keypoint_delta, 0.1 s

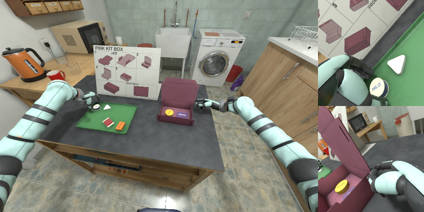R 193 425 395, -89 34 -29, -25 16 95, 0, tips 28 66 79, 24 92 102, 4 33 54. L -370 440 443, 0 100 0, -20 0 -98, 51, tips 13 -8 105, 18 -71 105, 4 -72 106. Base. Head 2 31. Camera 470, -1 71 70, 100 1 0

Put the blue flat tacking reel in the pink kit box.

R500500500500500500500500500t500499500i500500500m500500500 L500514500501500510498500491t500492500i500506500m500504500 B500500500
